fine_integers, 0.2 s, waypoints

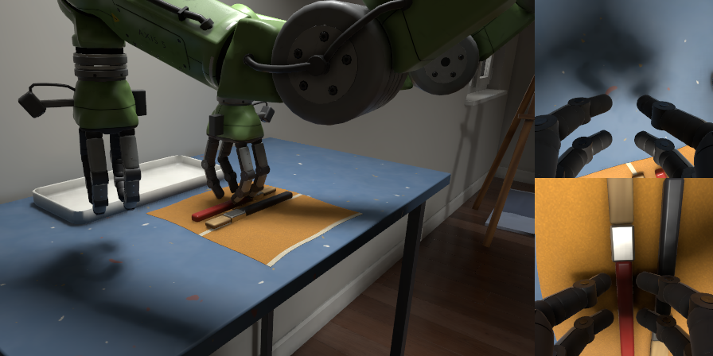R 435 -48 890, 0 0 -100, -98 19 0, 21, tips 18 -18 147, 18 19 147, -18 19 147, -18 -18 147. L 474 187 941, -1 0 -100, 83 -56 -1, 21, tips 18 18 147, 18 -18 147, -18 -18 147, -18 18 147. Base. Camera 41 583 1148, 44 -84 -30, -88 -47 3
43545,-4802,88957,19911,-24254,34,2083,1841,-1788,14684,1842,1895,14734,-1842,1889,14682,-1842,-1768,14682,47389,18687,94144,-27693,-14709,93,2070,1842,1850,14702,1842,-1820,14680,-1842,-1821,14680,-1842,1816,14679,0,0,0

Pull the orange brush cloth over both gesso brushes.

44493,-6563,90957,19812,-24329,16,2090,1841,-1793,14680,1842,1849,14733,-1842,1793,14682,-1842,-1771,14678,47998,13337,93144,-26887,-16140,114,2123,1842,1864,14693,1842,-1864,14712,-1842,-1864,14712,-1842,1860,14711,17,24,1
